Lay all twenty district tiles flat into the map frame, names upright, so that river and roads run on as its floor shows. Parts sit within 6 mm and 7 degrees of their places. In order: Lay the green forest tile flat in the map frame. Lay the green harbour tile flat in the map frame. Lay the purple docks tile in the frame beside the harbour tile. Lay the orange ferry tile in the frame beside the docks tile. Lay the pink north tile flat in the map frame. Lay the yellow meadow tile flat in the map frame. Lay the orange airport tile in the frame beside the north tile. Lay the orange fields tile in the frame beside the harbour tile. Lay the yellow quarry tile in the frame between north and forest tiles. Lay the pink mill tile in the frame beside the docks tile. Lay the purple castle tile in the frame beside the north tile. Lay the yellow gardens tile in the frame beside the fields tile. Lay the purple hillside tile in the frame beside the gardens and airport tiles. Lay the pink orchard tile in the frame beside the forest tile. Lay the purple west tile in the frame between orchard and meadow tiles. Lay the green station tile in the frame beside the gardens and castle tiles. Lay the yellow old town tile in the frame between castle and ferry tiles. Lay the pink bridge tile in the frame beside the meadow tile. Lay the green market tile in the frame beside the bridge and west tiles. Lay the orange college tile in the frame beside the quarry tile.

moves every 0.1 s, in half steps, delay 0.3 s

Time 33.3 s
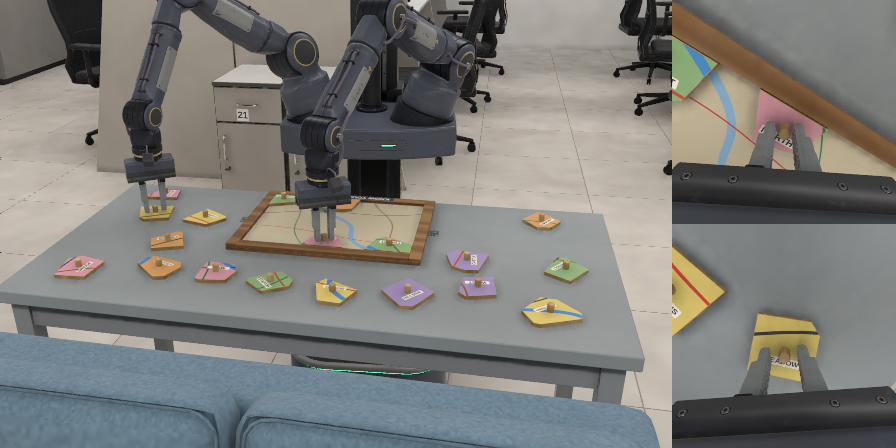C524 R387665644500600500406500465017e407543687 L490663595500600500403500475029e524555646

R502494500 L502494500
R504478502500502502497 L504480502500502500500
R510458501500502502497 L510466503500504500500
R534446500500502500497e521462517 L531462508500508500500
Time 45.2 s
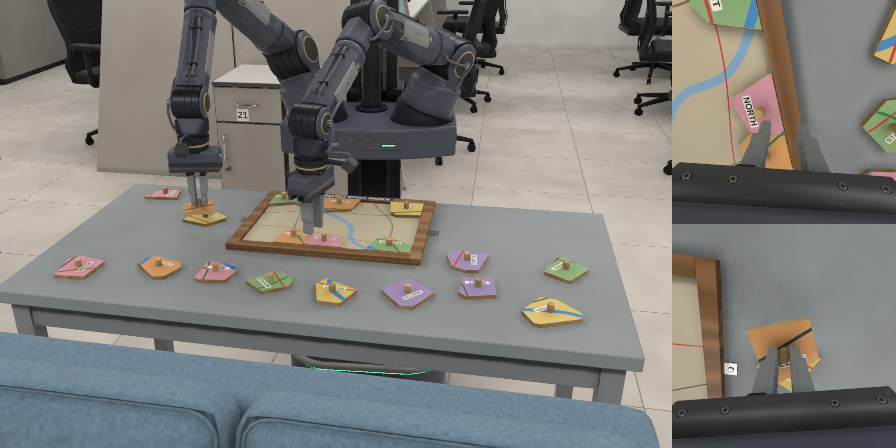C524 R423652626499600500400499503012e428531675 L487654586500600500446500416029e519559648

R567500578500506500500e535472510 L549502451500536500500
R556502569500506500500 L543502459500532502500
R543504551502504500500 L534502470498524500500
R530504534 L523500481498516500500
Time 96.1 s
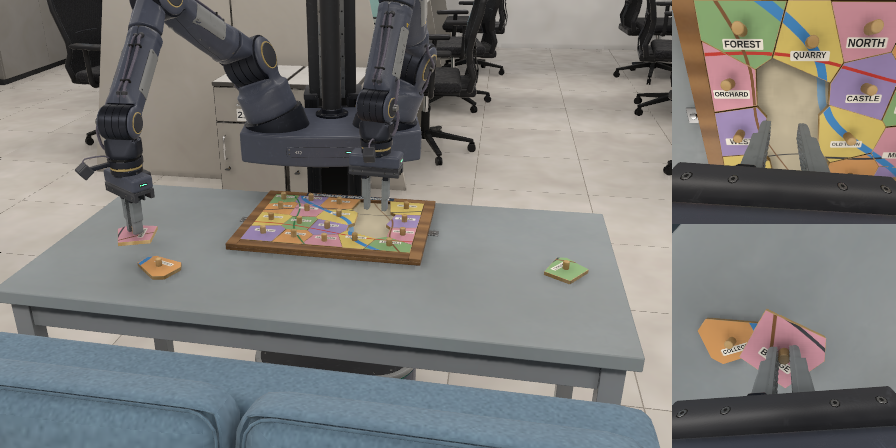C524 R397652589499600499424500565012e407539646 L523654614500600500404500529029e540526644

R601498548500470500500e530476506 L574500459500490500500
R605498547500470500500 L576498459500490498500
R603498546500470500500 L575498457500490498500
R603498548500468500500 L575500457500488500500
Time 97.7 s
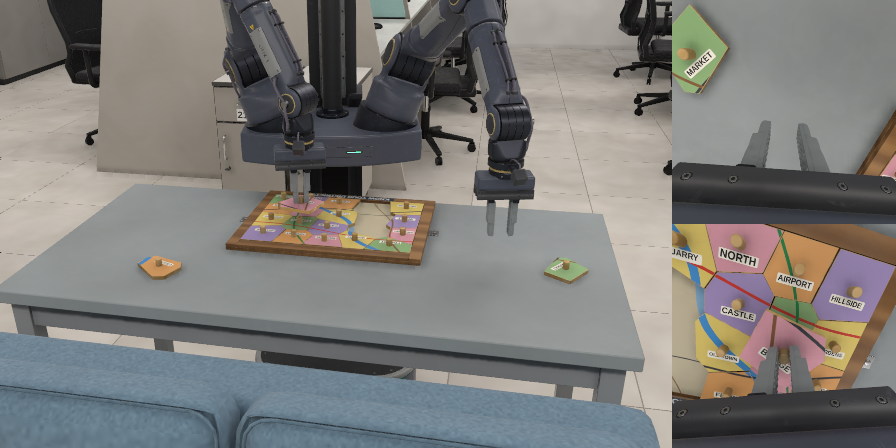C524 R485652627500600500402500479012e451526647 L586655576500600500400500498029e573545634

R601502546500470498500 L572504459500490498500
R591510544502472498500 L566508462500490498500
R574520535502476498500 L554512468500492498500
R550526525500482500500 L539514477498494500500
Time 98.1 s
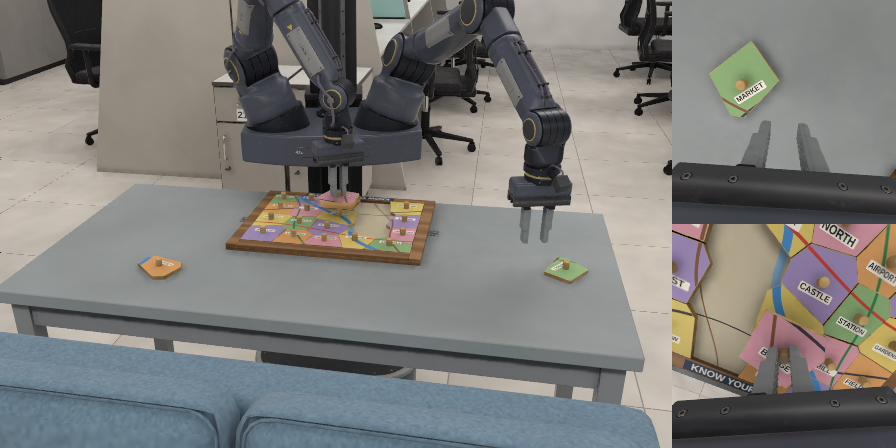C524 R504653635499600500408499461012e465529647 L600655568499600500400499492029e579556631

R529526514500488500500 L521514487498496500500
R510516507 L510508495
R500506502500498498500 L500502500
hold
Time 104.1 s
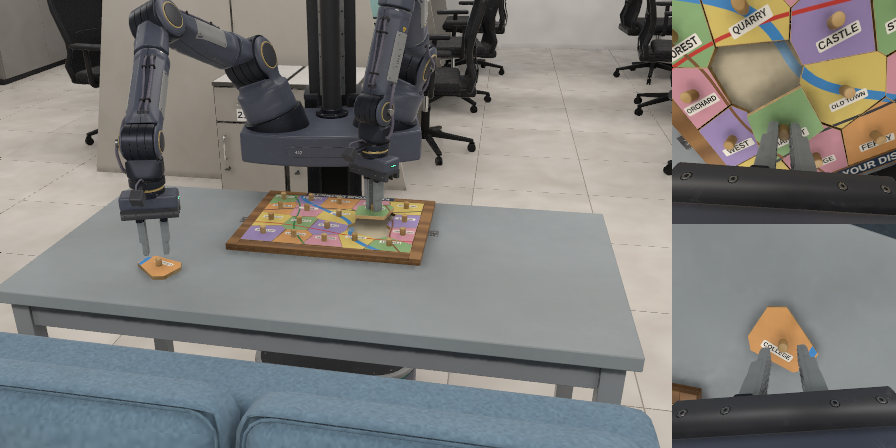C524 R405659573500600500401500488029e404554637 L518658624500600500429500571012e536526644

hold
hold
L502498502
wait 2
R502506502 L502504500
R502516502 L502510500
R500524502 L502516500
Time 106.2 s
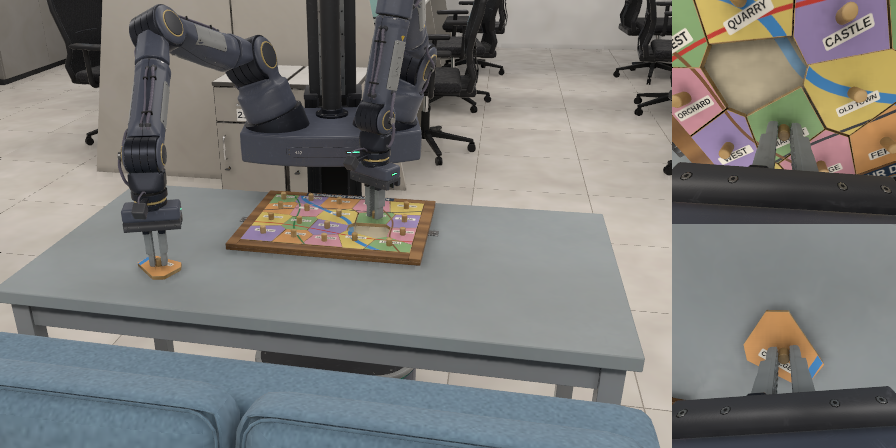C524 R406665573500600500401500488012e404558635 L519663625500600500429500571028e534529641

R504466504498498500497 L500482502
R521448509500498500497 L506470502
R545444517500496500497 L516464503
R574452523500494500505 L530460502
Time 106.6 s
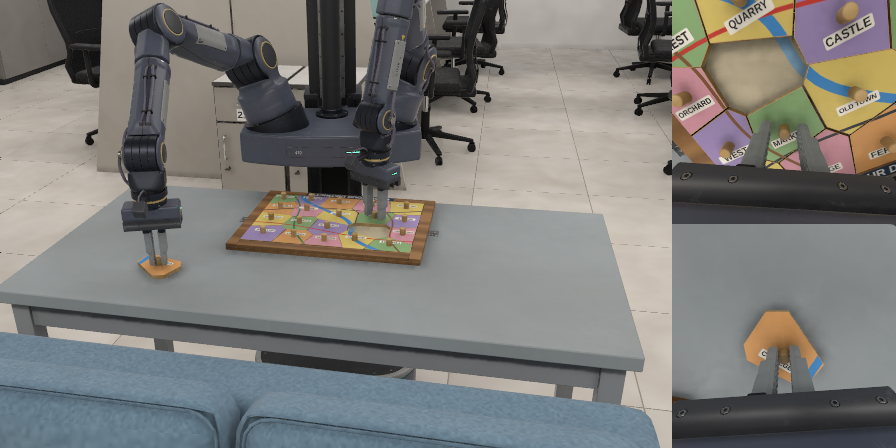C524 R406661573500600499401500487012e404556636 L519661625500600500429500571029e535528642

R594468532500492500500 L542462503
R609482537502490500500 L550464505
R613490539500490500500 L556468504
R613496539500490500500 L556472504
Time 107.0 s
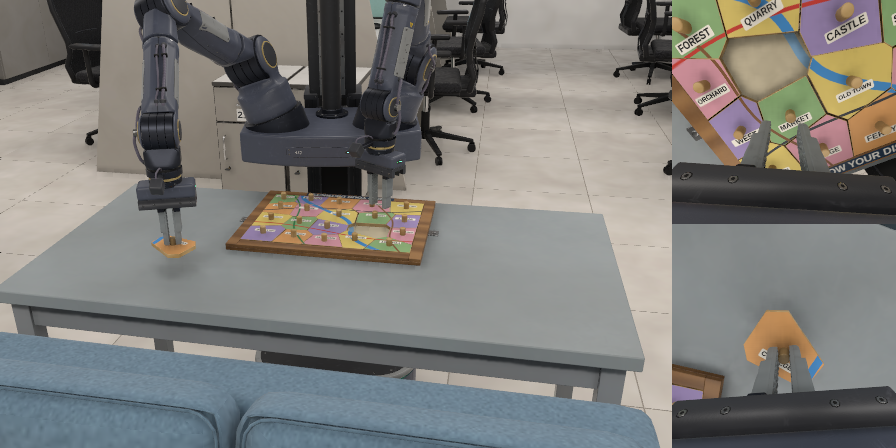C524 R419653577500600499401500484012e409546639 L524654625500600500429500571029e542523647

R611498539500492500500e546484493 L556474504
R613500539500492500500 L558476504
R611500537500490500500 L558476504
R611498537500490500500 L556478504
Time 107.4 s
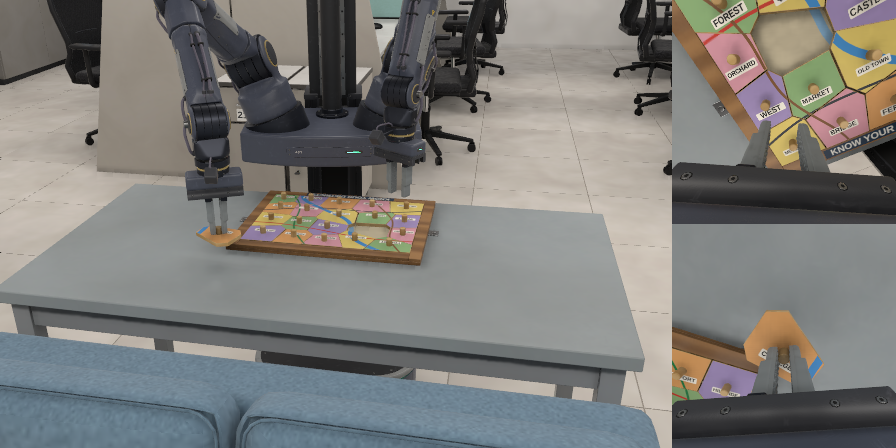C524 R442652585500600500403499477012e419540638 L535648625500600500429500571029e553518653

R611498537500490498500 L556476504
R611498539500490498500 L558476504
R609500539500490500500 L558476504
R611498537500492500500 L556478504
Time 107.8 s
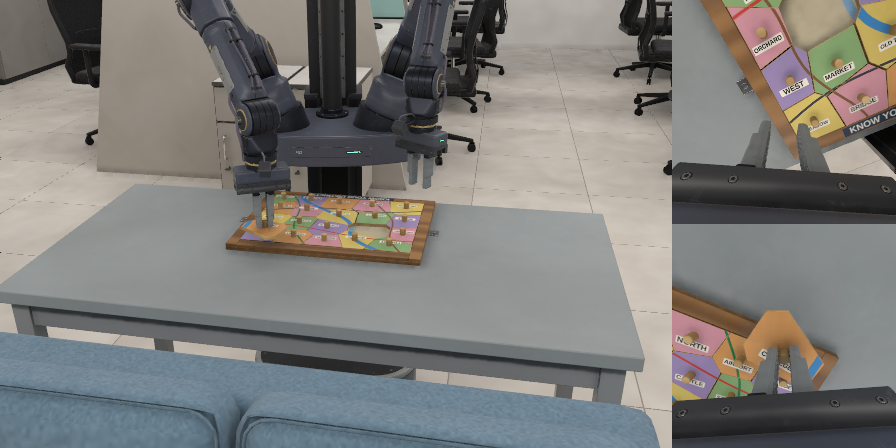C524 R468652593500600499405500470012e432538637 L549643626500600500429499571029e562516660

R611500537500492500500 L556478504
R611498539500490498500 L554478505
R611500539500490500500 L550480505
R605506537500492500500e568520498 L540482503
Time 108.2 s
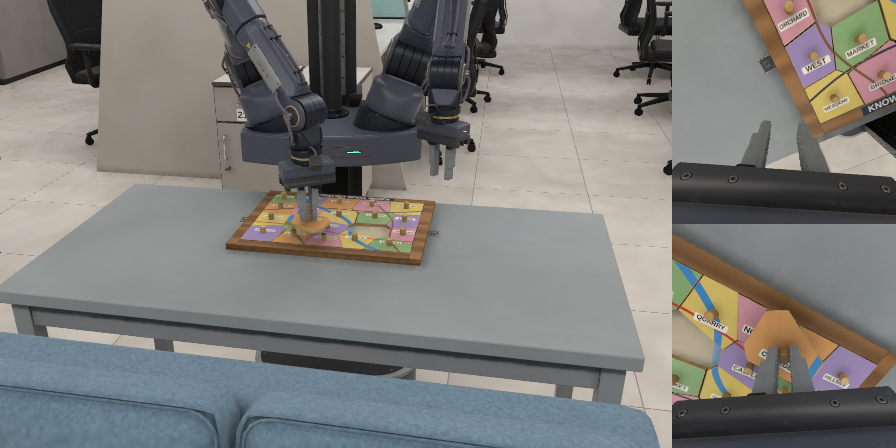C524 R491652600500600500407499464012e446538636 L561639626500600500429500571029e569514667

R592516532500492498500 L526488502
R570524526500494498500 L514492501
R543526515500496498500
R518520507 L500498502
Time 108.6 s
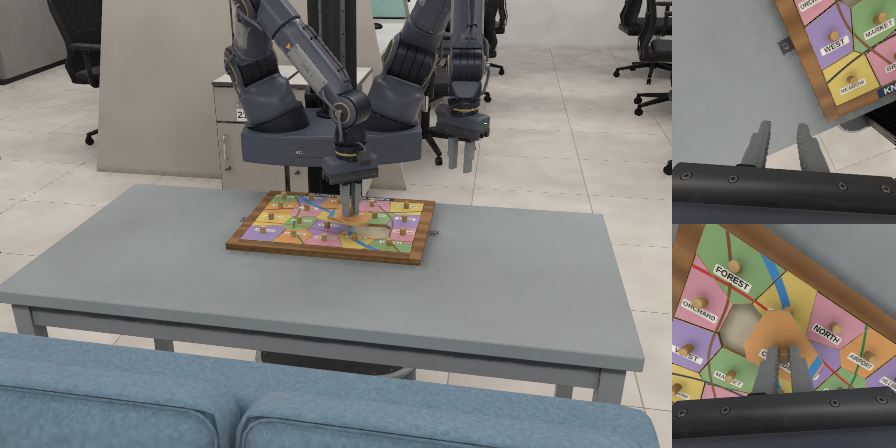C524 R509654606500600500409500459012e461541635 L568636627500600500429500570029e573514673

R506510504500498500500
hold
hold
hold
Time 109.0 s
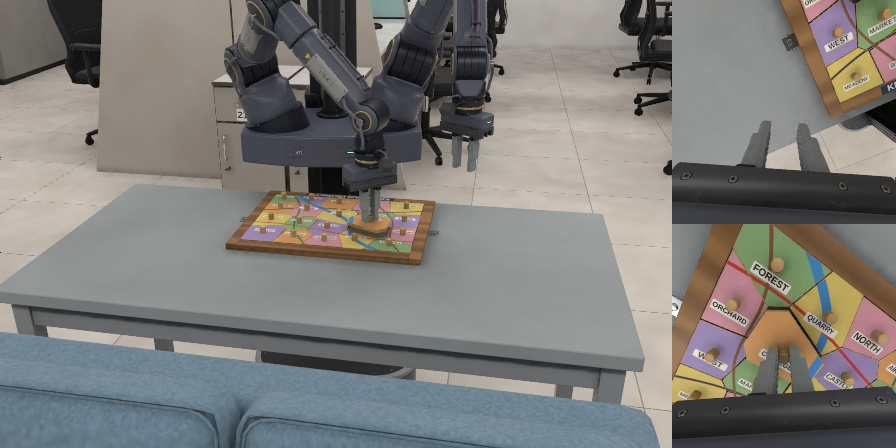C524 R515658608500600500410500457012e466545635 L569636627500600500429500571029e573514673

hold
hold
R494500500 L494498502
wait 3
R498502502
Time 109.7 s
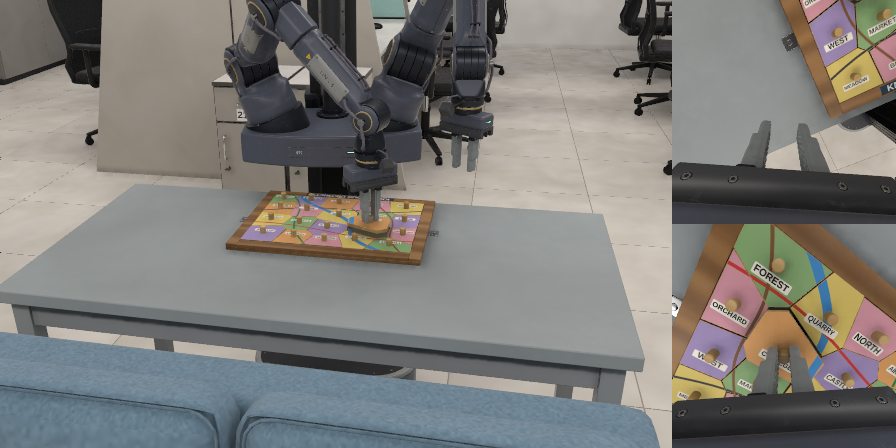C524 R515659608500600500410500456012e466545635 L568635627500600500429500570029e573514673

R498508504500502500500
R498514502
R498518502
R498516500
R498510502500500500517
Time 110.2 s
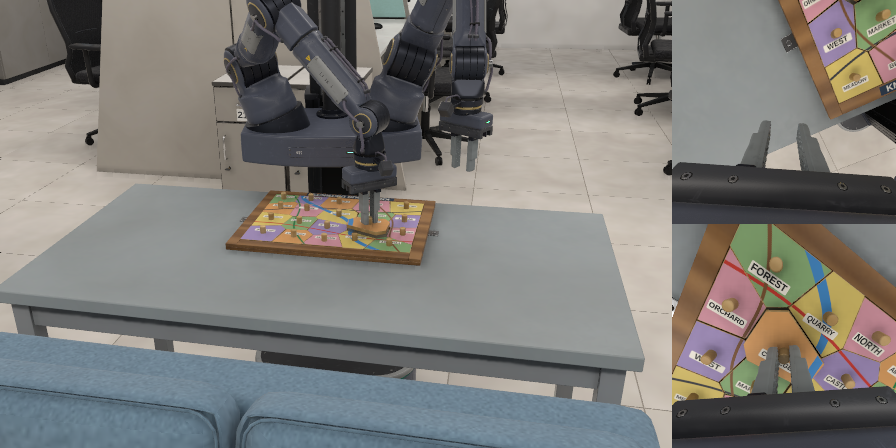C524 R515660608500600500410500457012e467546634 L568636627500600500429500571029e573514673

R498504502
hold
hold
hold
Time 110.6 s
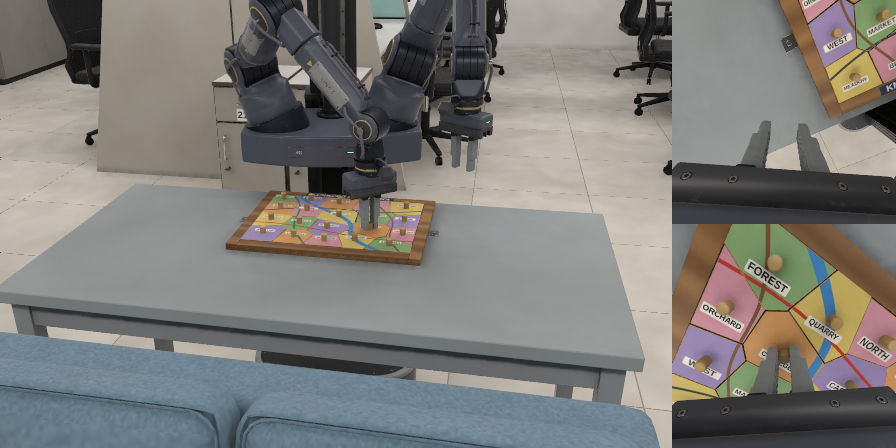C524 R515663608500600500410500457012e467547633 L568636627500600500429500571029e573514673

hold
R498496502
R498480502
R494462502
R482444507
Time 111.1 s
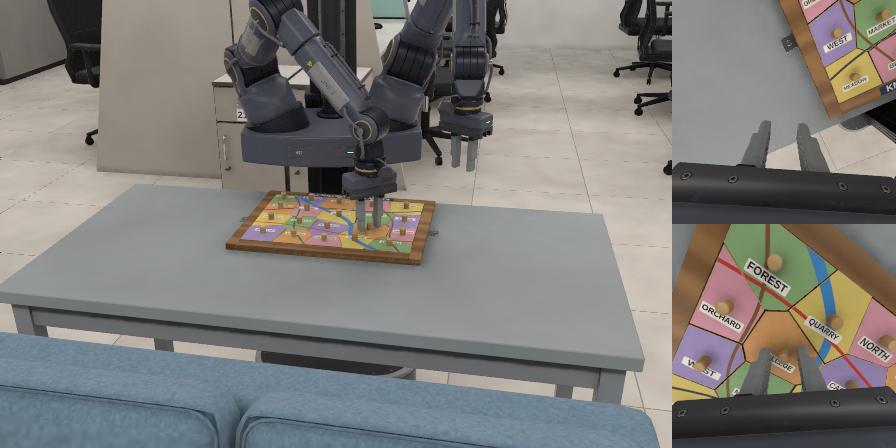C524 R515663608500600500410500457029e467547633 L568636627500600500429500571029e573514673

R465434510
R449426515
R437426518
R435430520500500500500
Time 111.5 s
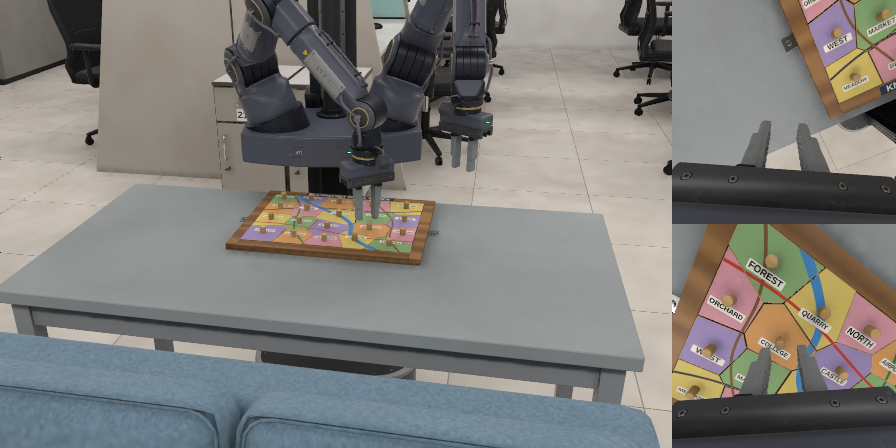C524 R512653609500600500410500457029e462540637 L568636627500600500429500571029e573514673

R441440518
R457458513
R471472510
R484486507
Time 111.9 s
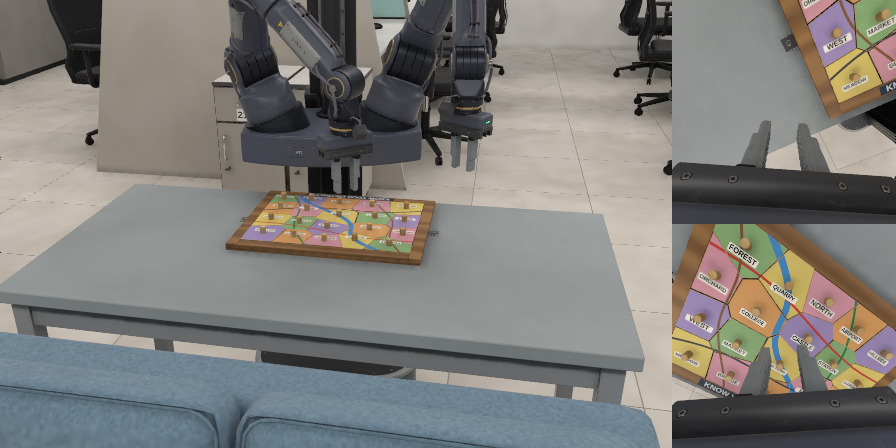C524 R500639613500600500410500457029e450528644 L568635627500600500429500571029e573514673

hold
hold
hold
hold
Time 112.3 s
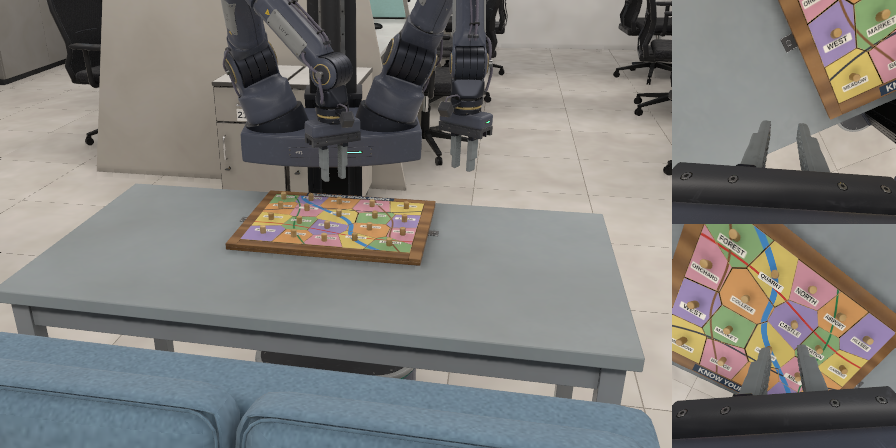C524 R496635614500600500410500457029e446526647 L568635627500600500429500571029e573514673

hold
hold
hold
hold
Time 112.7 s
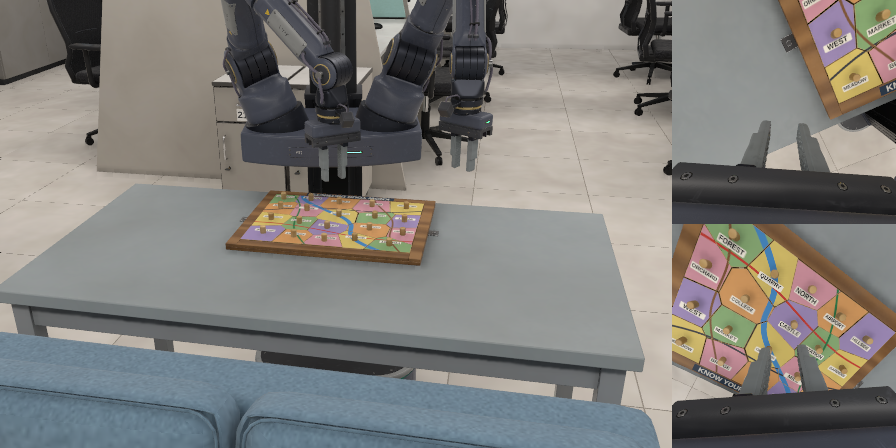C524 R496635614500600500410500457029e446526647 L568635627500600500429500571029e573514673

hold
hold
hold
hold
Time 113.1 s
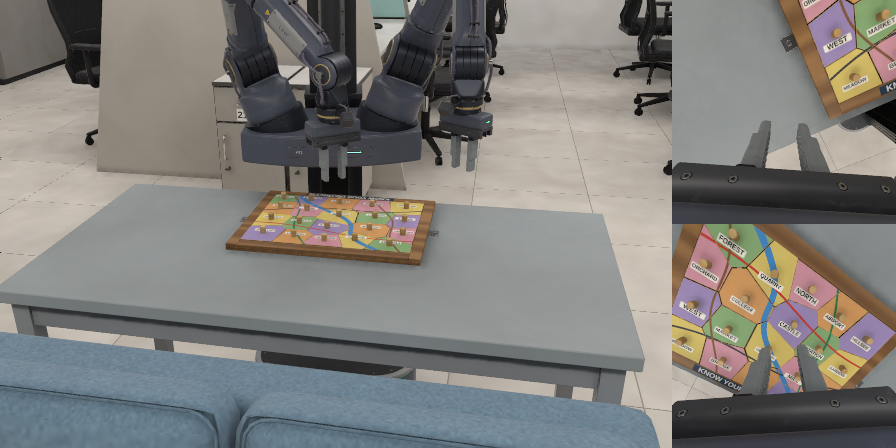C524 R496635614500600500410500457029e446526647 L568635627500600500429500571029e573514673

done
